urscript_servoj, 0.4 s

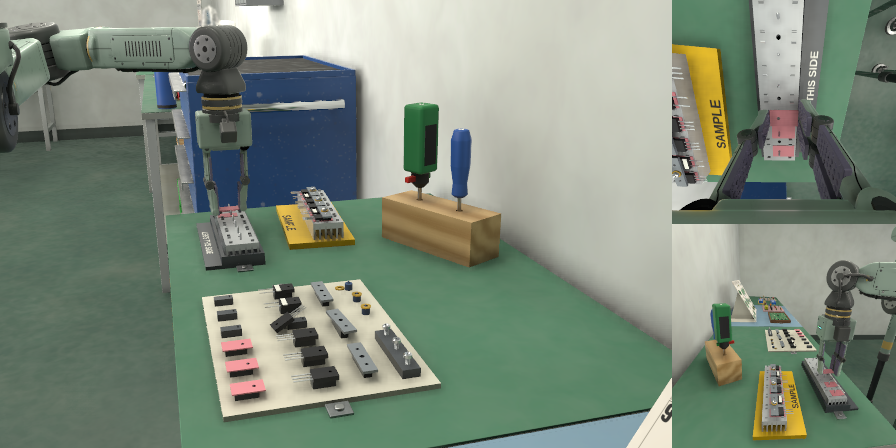R joints -91 98 83 129 80 91 49, 557 159 830, 0 0 -100, -100 -4 0, 33. Torso joints 596. Base. Camera 499 -941 1130, 20 93 -30, 98 -22 -1
servoj([-1.5875, 1.7023, 1.4499, 2.2540, 1.3902, 1.5811, 0.8587])
rq_move(186)
set_torso([0.596])
set_base([0.000, 0.000, 0.0000])

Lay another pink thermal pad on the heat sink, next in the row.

servoj([-1.5836, 1.6984, 1.4615, 2.2578, 1.4019, 1.5747, 0.8522])
rq_move(192)
